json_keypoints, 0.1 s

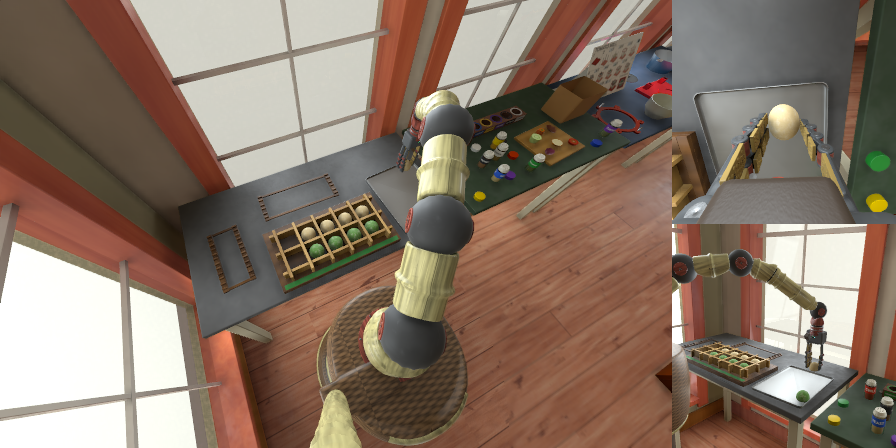R 655 -455 882, 1 0 -100, 4 -100 0, 51. Base. Camera 43 157 1731, 46 -19 -87, -39 -92 0
{"arm": {"points": [654.8, -454.6, 1001.9, 654.0, -419.3, 881.9, 657.0, -490.0, 882.0]}, "base": [0.0, 0.0, 0.000]}

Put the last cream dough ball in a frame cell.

{"arm": {"points": [644.8, -413.3, 1034.3, 643.5, -378.0, 914.4, 646.5, -448.2, 914.2]}}
